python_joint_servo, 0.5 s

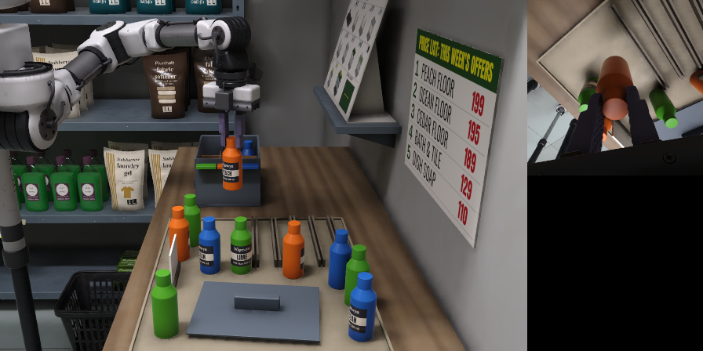R joints -77 106 75 117 -111 -95 -109, 634 106 239, 0 0 -100, 91 -40 0, 23. Torso joints 647. Base. Camera 668 -1062 587, 3 94 -34, 100 -3 1
arm.servo_j([-1.344, 1.850, 1.309, 2.043, -1.936, -1.664, -1.909])
arm.gripper.move(0.023)
torso.move(0.647)
base.move(0.000, 0.000, 0.000)

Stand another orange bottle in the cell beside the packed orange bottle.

arm.servo_j([-1.508, 1.817, 1.281, 1.875, -1.896, -1.761, -1.590])
arm.gripper.move(0.000)
